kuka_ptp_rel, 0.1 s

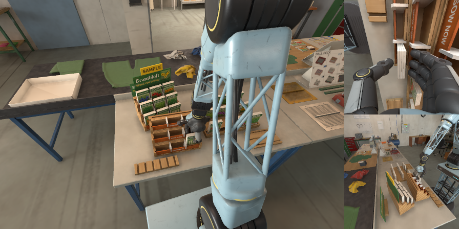R joints -2 17 -15 139 13 20 -18, 483 -85 132, 7 -1 -100, 99 -11 7, 41, tips 0 -33 176, 30 31 178, 0 30 178, -30 30 178. Torso joints 507. Base. Camera 17 181 858, 66 -19 -73, -28 -96 0

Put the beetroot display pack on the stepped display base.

PTP_REL {A1 -0.93, A2 -1.45, A3 -0.97, A4 -0.16, A5 -1.12, A6 1.54, A7 1.05}
GRIP(41.6)
